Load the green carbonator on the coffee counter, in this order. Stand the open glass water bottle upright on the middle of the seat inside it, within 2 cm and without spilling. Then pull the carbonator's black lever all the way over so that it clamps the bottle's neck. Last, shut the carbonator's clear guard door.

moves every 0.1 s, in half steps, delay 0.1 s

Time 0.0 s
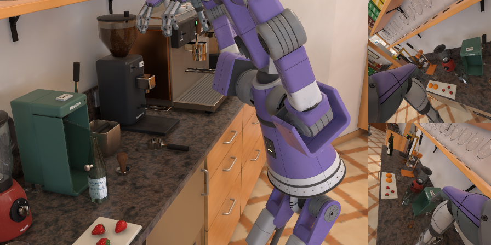C522 R479563616500600500409500459096t515488623i521606624m504606625r487607622e533558678 L501551543500600500591500541096t515512623i521394624m504394625r487393622e556549504

hold
R504504499496500493500
R509510498490500482500
R512514498485500476500
R513518500481500471500
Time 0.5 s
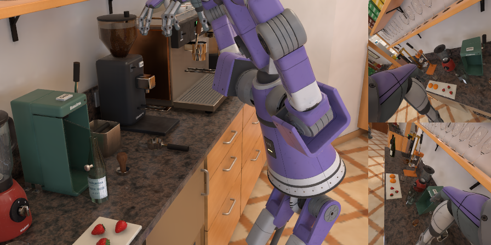C522 R481565615511599493409508459096t515488623i521606624m504606625r487607622e531560679 L501551543500600500591500541096t515512623i521394624m504394625r487393622e556549504

R515518503480502470500
R518518509481504469500
R517516511481506469500
R519518513480508467500m500499500
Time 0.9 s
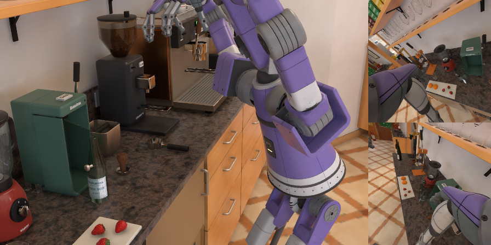C522 R486569616533592478411523460096t515488623i521606624m504606625r487607622e528566683 L501551543500600500591500541096t515512623i521394624m504394625r487393622e556549504

R519518513481506469500
R519518510481506469500
R521516509483506470500
R519516507484506469500
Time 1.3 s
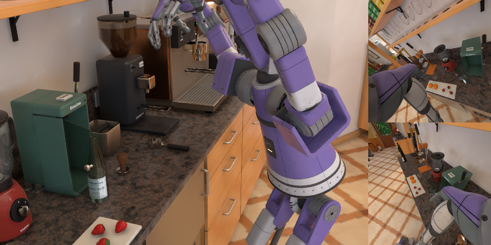C522 R490572618550579465416535460096t515488623i521606624m504606625r487607622e526572687 L501551544500600500591500541096t515512623i521394624m504394625r487393622e556549504

R519516505483506467500
R517518501484504466500
R517516499484504466500t500501500i500499500r500499500
R519514497486504468500
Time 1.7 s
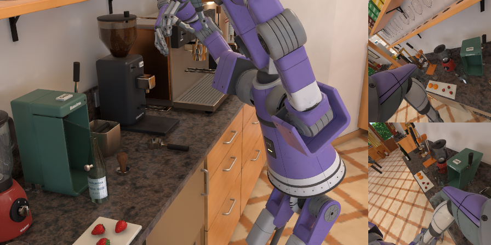C522 R495575618567556452426552457096t515488623i521605624m504606625r487606622e522584692 L501551544500600500591500541096t515512623i521394624m504394625r487393622e556549504

R520512493486502468500
R521512490486500465500t500502501i500498501m500497500r500497500
R518510487487500466500t500499500i500501500m500499500r500500499
R517508486489498465500r500501500
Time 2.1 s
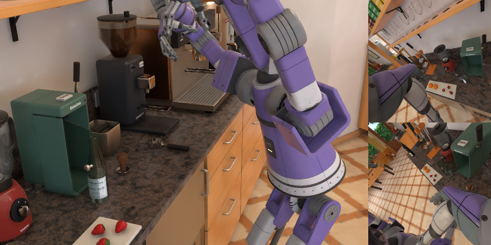C522 R500576615578532447440564452096t515489624i521604625m504604625r488604622e518594694 L501551544500600500591500541096t515512623i521394624m504394625r487393622e556549504

R517506486489498465500t500499500i500501500m500501500
R517506486490496464500m500501500
R516504484492496465500
R514502486492496465500t500501500r500499500
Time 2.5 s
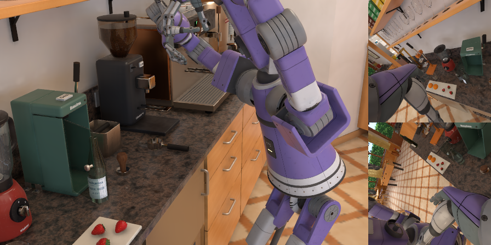C522 R504576613584509447458573446096t515489623i521605624m504605625r487606622e514602694 L501551544500600500591500541096t515512623i521394624m504394625r487393622e556549504

R514500486493496464500
R511500485493496464500
R510500487493494464500
R508500488493494464500t500502501i500497501m500498500r500498500
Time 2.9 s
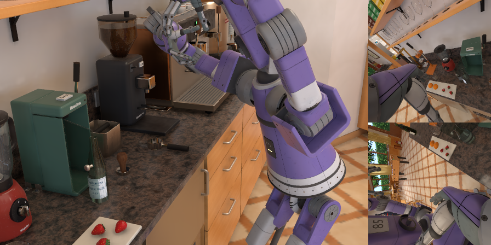C522 R507575609584479451484578439096t515489623i521605624m504605625r487605622e510613693 L501551544500600500591500541096t515512623i521394624m504394625r487393622e556549504

R504498492496494464500t500500501i500499500m500499500r500501500
R502498493496494464500r500501500
R500498494497494466500t500499500m500501500r500501500
R497500497499492464500i500501500
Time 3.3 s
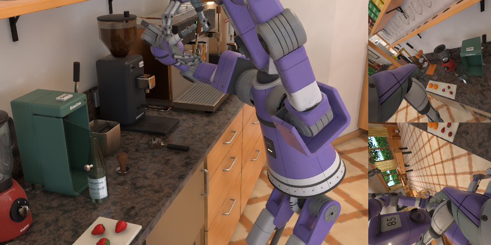C522 R507574608579458455505577437096t515490623i521603625m504604625r487606622e508620691 L501551543500600500591500541096t515512623i521394624m504394625r487393622e556549504

R496500498498492463500
R494500500498492463500t500502501i500498501m500498500r500498500
R491500502497492466500t500501500i500499500m500499500r500499500
R488502505499492464500m500500499
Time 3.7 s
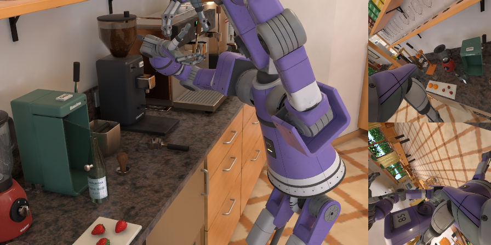C522 R506573608567437460530571436096t515490624i521603625m504604625r488604622e507629689 L501551543500600500591500541096t515512623i521394624m504394625r487393622e556549504

R487504506499492464500m500501500r500501500
R487506506499492464500
R485506507496492464500
R482506510496490464500i500504499
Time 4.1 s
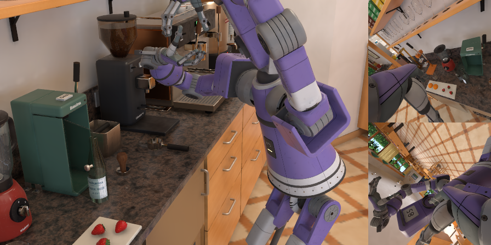C522 R502573609549420465552559438096t515490623i521600626m504604625r488605622e509638687 L501551543500600500591500541096t515512623i521394624m504394625r487393622e556549504

R481508511497490466500
R481510511497490466500
R480510514497490466500
R479512515497490466500e526526499
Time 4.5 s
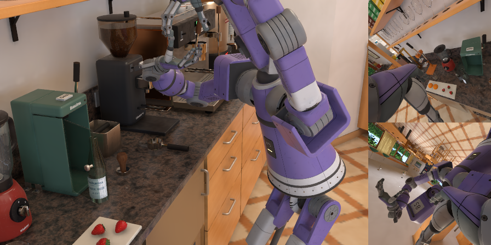C522 R497575612526408471571538441096t515490623i521603625m504604625r488605622e514648686 L501551543500600500591500541096t515512623i521394624m504394625r487393622e556549504

R480512514496490470500e524522501
R486508512495492475500
R492504506498496486500
R495502504
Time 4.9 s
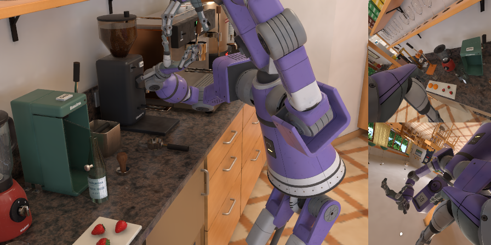C522 R493577615509404475580522445096t515490623i521603625m504604625r488605622e518652686 L501551543500600500591500541096t515512623i521394624m504394625r487393622e556549504

hold
R499500498500500500500
hold
Rm500499500r500499500
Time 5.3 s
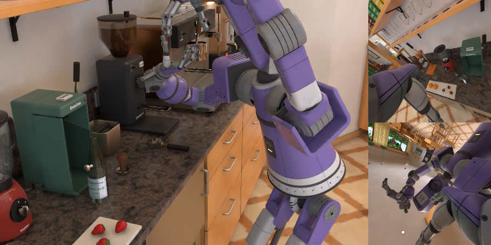C522 R492577615509404475581522445096t515490623i521603625m504604625r488605622e518651686 L501551543500600500591500541096t515512623i521394624m504394625r487393622e556549504

R495504504499498493500
R488510510496494483500
R482514515492490472500
R479514518493488467500
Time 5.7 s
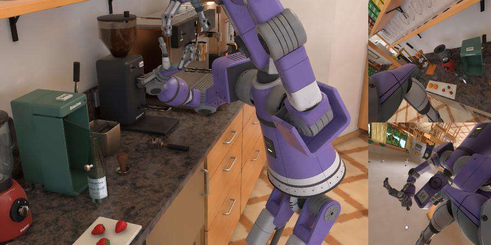C522 R489578617498402478585510448096t515490623i521603625m504604625r488604622e521655685 L501551543500600500591500541096t515512623i521394624m504394625r487393622e556549504

R477516519493488467500
R477518522490488466500
R476518521489488465500
R477518519489486468500e530518498
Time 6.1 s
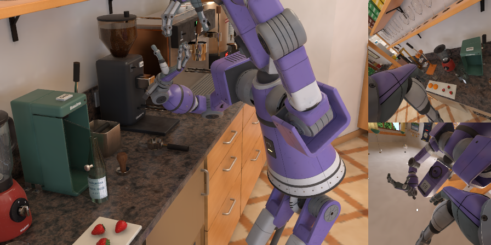C522 R483582622475405484589484456096t515490623i521603625m504604625r488604622e528660684 L501551544500600500591500541096t515512623i521394624m504394625r487393622e556549504

R477520519487486466500e529516497
R477520519486486468500
R476520518486488470500
R474522516484486469500
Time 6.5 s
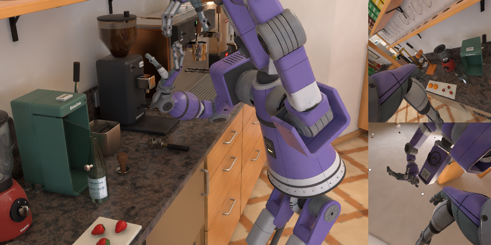C522 R478586626456411489586461467096t515490623i521603625m504604625r488604622e533663683 L501551544500600500591500541096t515512623i521394624m504394625r487393622e556549504

R474524516484486469500
R476524515483486470500
R475526513483486470500
R476526512481484471500
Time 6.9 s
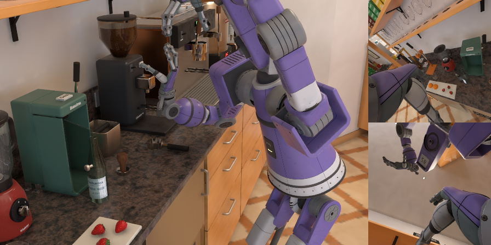C522 R471593630435424494576437485096t515490623i521603625m504604625r488604622e540669679 L501551544500600500591500541096t515512623i521394624m504394625r487393622e556549504

R476528509481484471500e520514486
R475528505480486473500t500501501i500499500m500499500r500499500e518516485
R476528502480486473500
R477530501480484473500
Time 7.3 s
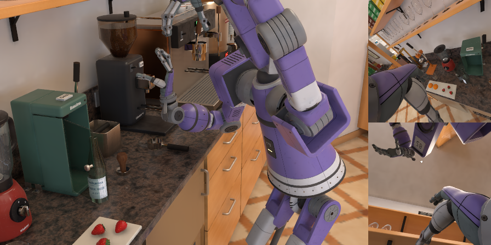C522 R465599632421439496561421504096t515491624i521602625m504603625r488603622e544673675 L501551544500600500591500541096t515512623i521394624m504394625r487393622e556549504

R477532498478484474500
R478532495477484475500
R478532490478482477500
R478534487478482477500
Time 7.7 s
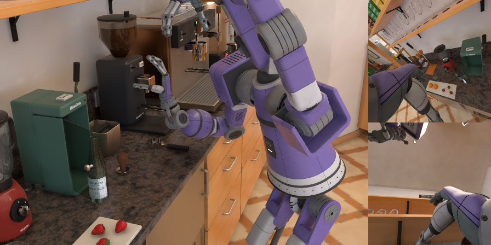C522 R460606631412452495546414523096t515491624i521602625m504603625r488603622e546677671 L501551543500600500591500541096t515512623i521394624m504394625r487393622e556549504

R479534484477482475500
R480534480476482478500e504520471
R479536476476482478500e501518467
R478536474476484478500e505520462
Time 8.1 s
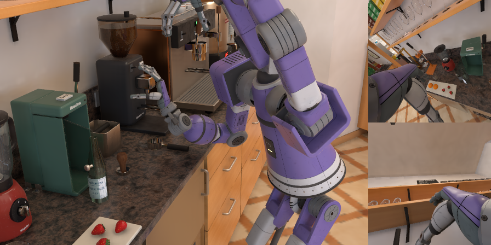C522 R455615626406468489524415546096t515491624i521602625m504603625r488603622e548682662 L501551543500600500591500541096t515512623i521394624m504394625r487393622e556549504

R480534470474482478500e504520458
R482538466474482478500
R483536462475484479500
R482536460475484479500
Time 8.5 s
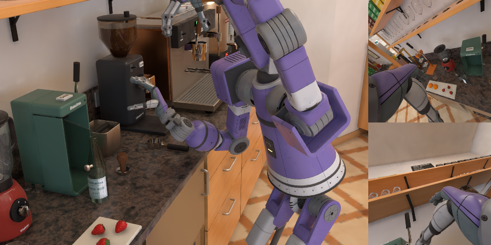C522 R450624618404480482504424565096t515491624i521602625m504603625r488603622e548687652 L501551543500600500591500541096t515512623i521394624m504394625r487393622e556549504

R482538457474484478500
R484538456475484477500t500501500i500499500m500499500r500499500
R485538455475484477500e490508472
R486542452475484477500e480504485
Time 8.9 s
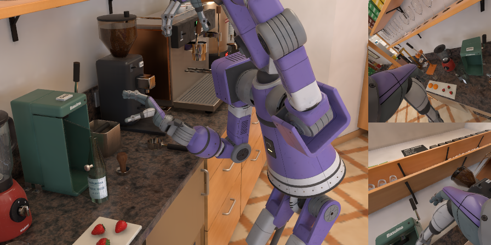C522 R447631610404490474486437577095t515491624i521602625m504602625r488603622e548689643 L501551543500600500591500541096t515512623i521394624m504394625r487393622e556549504

R486544452477486475500e485504479
R487542451477486475500e482502481
R490544448477484472500e478502487
R493546451480484473500e475500495
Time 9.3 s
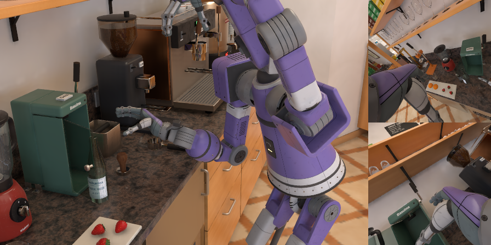C522 R444643597407504463464460584094t515492624i521601625m504602625r488602622e543690638 L501551543500600500591500541096t515512623i521394624m504394625r487393622e556549504

R494550453480486473500e479500494
R495550454478486471500e490500485
R499548459480484473500e494500492
R503546466481484474500e494500502
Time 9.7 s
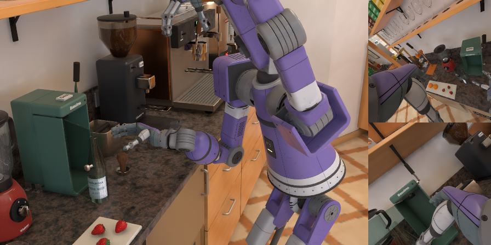C522 R443654586414515451449483584094t515492624i521601625m504602625r488602622e540690636 L501551543500600500591500541096t515512623i521394624m504394625r487393622e556549504

R504540473482484476500e492498509
R503532479486486480500e492496512
R503520487493492488500e494498508
Re497500503
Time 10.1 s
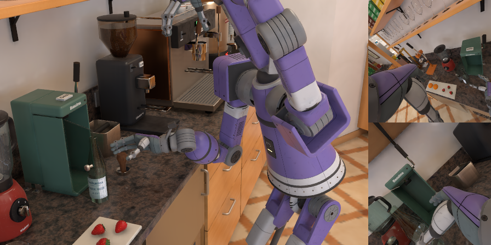C522 R444661581422521441440499580094t515492624i521601625m504602625r488602622e539690638 L501551544500600500591500541096t515512623i521394624m504394625r487393622e556549504

hold
R500498500500500500500
R500500500
R500504500 L501494502
Re508486506 L504484502e504486502
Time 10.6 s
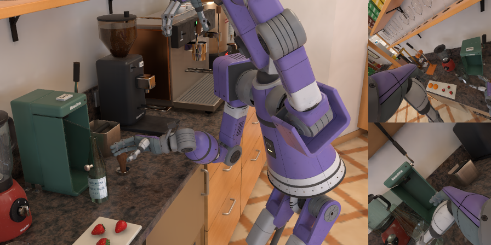C522 R444661581422521441440500580094t515492624i521601625m504602625r488602622e538690638 L501551544500600500591500541096t515512623i521394624m504394625r487393622e556549504

Re512472508 L507476502498500501500e508476501
Re515468508 L504472502e508472501
R500504500e514472507 L497480500e501480502
R500498500e508480504 L493488498e497488500
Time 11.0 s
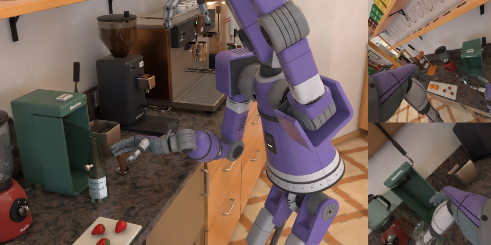C522 R444661581422521441440500580094t515492624i521601625m504602625r488602622e541685640 L502546544499600499591501541096t515512623i521394624m504394625r487393622e558545505

R500500500e504490502 L492500496502500499500
L495504497
hold
hold
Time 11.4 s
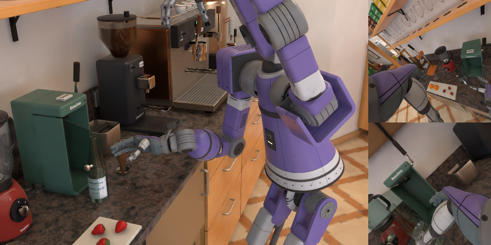C522 R444662581422521441440500580094t515492624i521601625m504602625r488602622e542682640 L501545543500600500591500541096t515512623i521394624m504394625r487393622e557543505

hold
R484508487t500501500i500499500m500499500r500499500
R467518473t500503500i500497500m500497500r500497500
R453526463t500505501i500497501m500499500
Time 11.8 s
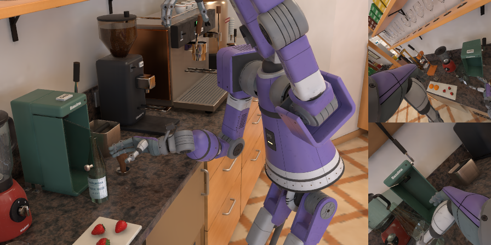C522 R440663578422521441440500580092t515494624i521600625m504601625r488601622e539683637 L501545544500600500591500541096t515512623i521394624m504394625r487393622e557543505

R447528459t500511502i500494501m500497500r500495500e455496468
R448522460t500503500i500497500m500495500e453494469
R456514466t500505500i500497500m500498500r500495500e455490478
R466510471t500496499i500501499m500498500r500498500e460490484
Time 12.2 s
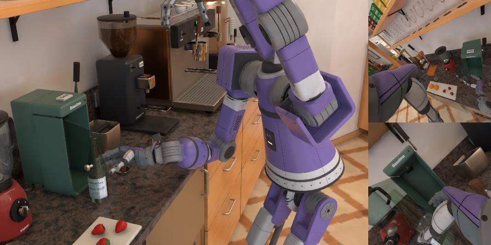C522 R429668570422521441440500580080t515500625i521595626m504597625r488596622e529681631 L501545544500600500591500541096t515512623i521394624m504394625r487393622e557543505

R472508479500500500500t500501500i500499500m500498500r500498500e465490493
R485504489t500512501i500493501m500495500e477492498
Rt500501500i500499500m500499500
Rt500507500i500495500m500498500
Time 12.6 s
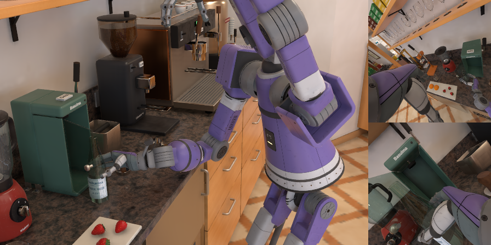C522 R425669567422521441440500580070t515507626i521591626m504593625r488594622e524680630 L501545544500600500591500541096t515512623i521394624m504394625r487393622e557543505

Rt500495499i500502499m500498500r500498500
Rt500503499i500495500m500492500r500492500
Rt500507499i500491500m500488500r500488500
Rt500510500i500488500m500488500r500488500
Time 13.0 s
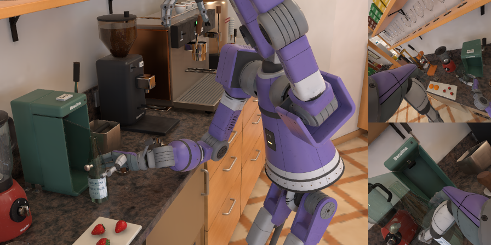C522 R426669567422521441440500580068t515506625i521589626m504589625r488589622e524680630 L501545544500600500591500541096t515512623i521394624m504394625r487393622e557543505

R500500500t500511500i500489500m500488500r500488500
Rt500504500i500499500m500499500r500499500
Rt501517498i500495499m500498499r500498500
Rt502530495i500489499m500496499r500497499
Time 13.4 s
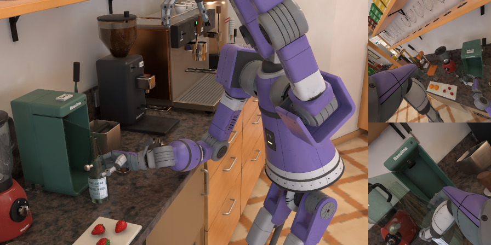C522 R426669567422521441440500580057t515510625i521582626m504583626r488583622e524680630 L501545544500600500591500541096t515512623i521394624m504394625r487393622e557543505

Rt502532494i500486498m500493498
Rt502532493i500483498m500489498
Rt501531493i500482497
hold
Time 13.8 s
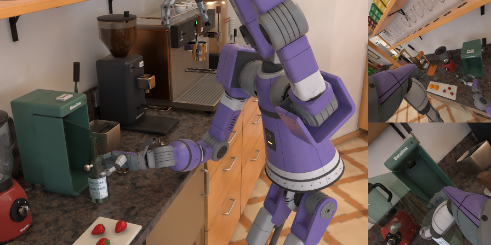C522 R426669567422521441440500580054t516513624i521582625m504583625r487583621e524680630 L501545544500600500591500541096t515512623i521394624m504394625r487393622e557543505

hold
R505484509
R511468517500502500500
R512460521498514501500
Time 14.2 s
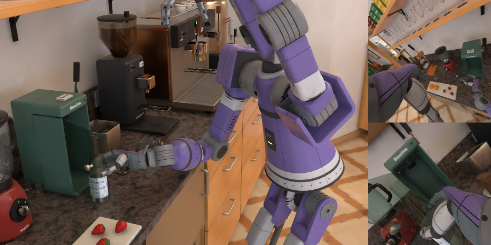C522 R426668568422521441440500580054t514513624i521581625m504582625r487583621e525680630 L501545543500600500591500541096t515512623i521394624m504394625r487393622e557543505

R508466522498526501500e493498477
R502478514500530500500e480494473
R497488513500534500500e473490471
R497494513500534500500e470488468
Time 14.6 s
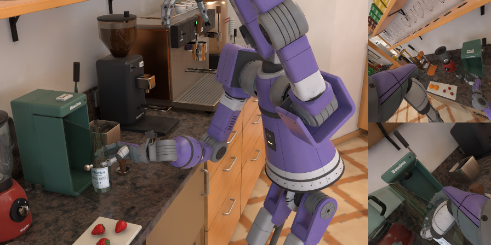C522 R427663573411521460459500591054t514513624i521581625m504582625r487584621e522679625 L501545543500600500591500541096t515512623i521394624m504394625r487393622e557543505

R497490513501534502500e467484467
R496492511501532502500e469484466
R495492512498534501500e477484460
R496496514500534500500e484484453
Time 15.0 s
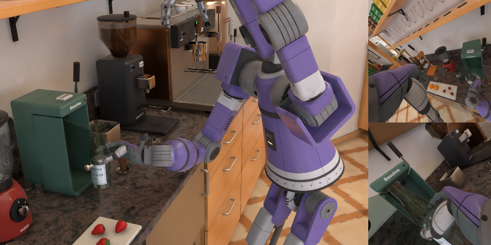C522 R426661577403520484484500599054t514513624i521581625m504582625r487584621e515676617 L501545544500600500591500541096t515512623i521394624m504394625r487393622e557543505

R496494511500534500500t505531493i499484498e486484452
R496494511500534500500e486482449
R496494511500532500500e492482447
R498492510500526500500
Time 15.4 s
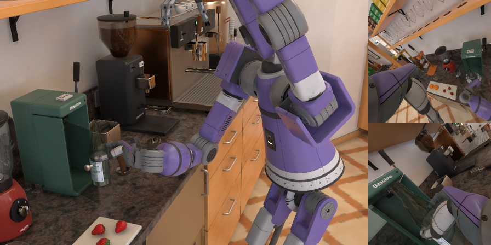C522 R425660580402520507507500600054t515513624i520582625m503582625r487583621e513673609 L501545544500600500591500541096t515512623i521394624m504394625r487393622e557544505

R498496507499518498500
R498496504500510500500
R501498502500504500500
hold
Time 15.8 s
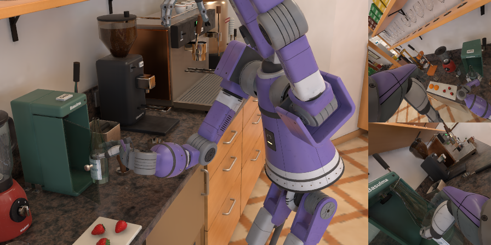C522 R425660582404521518519500598054t515513624i520582625m503582625r487583621e511670603 L501545544500600500591500541096t515512623i521394624m504394625r487393622e557543505

hold
R481504505t502531493i500483498r501495500
R463508512
R453510519 L500500500
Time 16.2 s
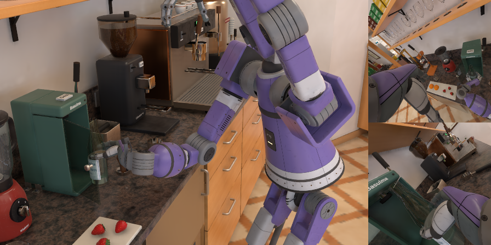C522 R421661584404521518519500598054t515513624i520582625m503582625r487583622e510669602 L501545544500600500591500541096t515512623i521394624m504394625r487393622e557543505

R450512518
R452508517500498500500
R456504516
R460500515
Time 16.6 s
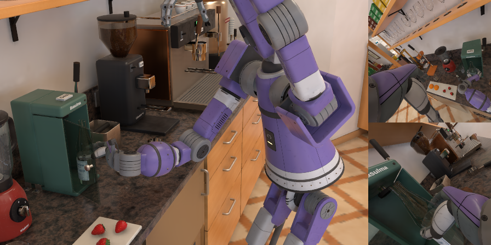C522 R410663588404521518518500598054t515513624i520582625m503582625r487583622e505665603 L501545544500600500591500541096t515512623i521394624m504394625r487393622e557543505

R462500514
R466500513
R466498513
R466498513
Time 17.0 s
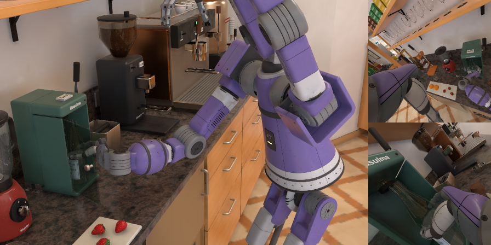C522 R403664590404521518518500598054t515513624i520582625m503582625r487583622e501662603 L501545544500600500591500541096t515512623i521394624m504394625r487393622e557543505

R468498511
R472502510
R478506508
R490508503
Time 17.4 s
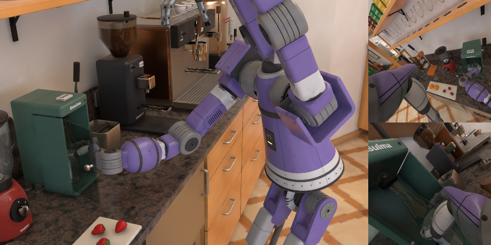C522 R395665593404521518518500598054t515513624i520582625m503582625r487583622e496657602 L501545544500600500591500541096t515512623i521394624m504394625r487393622e557543505

R498508501
R502504499
R503504500
hold
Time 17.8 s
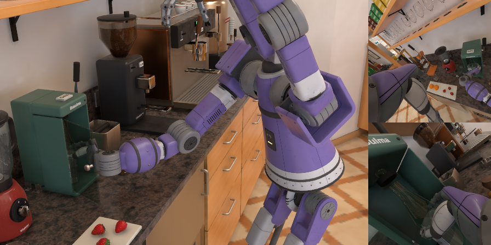C522 R395665593404520518518500598054t515513624i520582625m504582625r488583622e496656601 L501545544500600500591500541096t515512623i521394624m504394625r487393622e557543505

hold
R500498500500500500500t500531493
hold
hold
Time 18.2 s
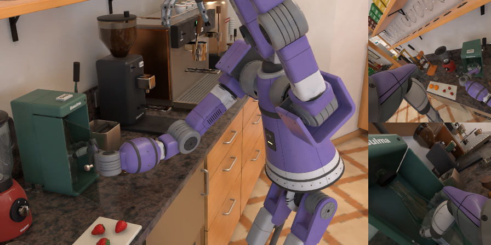C522 R395665593404520518518500598054t516513624i520582625m504582625r488583622e496657601 L501545543500600500591500541096t515512623i521394624m504394625r487393622e557543505

hold
hold
hold
hold
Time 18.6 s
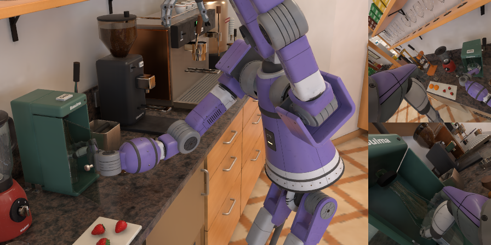C522 R395665593404520518518500598054t515513624i520582625m504582625r488583622e496657601 L501545543500600500591500541096t515512623i521394624m504394625r487393622e557543505

hold
Rt500529494i500484498m501490498
R500500500t500514498i500492499m500495499r500498500
Rt501500500i500501500m499500500r500501500
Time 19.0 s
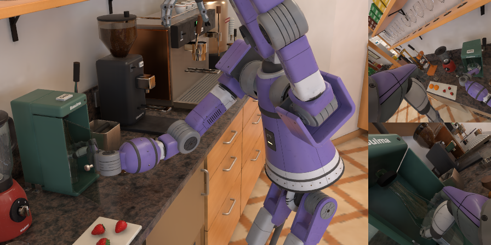C522 R395665593404520518518500598054t515513624i520582625m504582625r488583622e496657601 L501545543500600500591500541096t515512623i521394624m504394625r487393622e557543505

Rt500499500m500501500
Rt500499500i500502500m500502500r500502500
Rt500499500i500502500m500503500r500503500
Rt500498500i500504500m500504500r500504500
